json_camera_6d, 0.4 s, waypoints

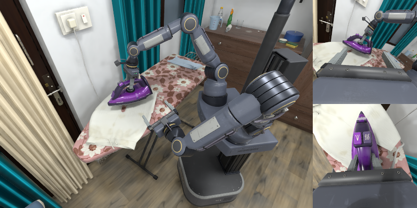R -166 -117 1034, -19 80 56, -54 -57 63, 38. L -3 30 755, -45 -55 71, 83 -55 10, 109. Camera 1615, 0 -74 -67
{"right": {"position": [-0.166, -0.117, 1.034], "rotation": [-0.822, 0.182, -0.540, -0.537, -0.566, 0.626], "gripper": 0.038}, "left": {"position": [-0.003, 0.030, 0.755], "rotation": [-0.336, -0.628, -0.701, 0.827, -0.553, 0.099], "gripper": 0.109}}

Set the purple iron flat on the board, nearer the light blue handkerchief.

{"right": {"position": [-0.113, -0.166, 1.074], "rotation": [-0.938, 0.006, -0.347, -0.269, -0.645, 0.715], "gripper": 0.000}, "left": {"position": [-0.009, 0.042, 0.762], "rotation": [-0.136, -0.762, -0.633, 0.935, -0.311, 0.174], "gripper": 0.104}}
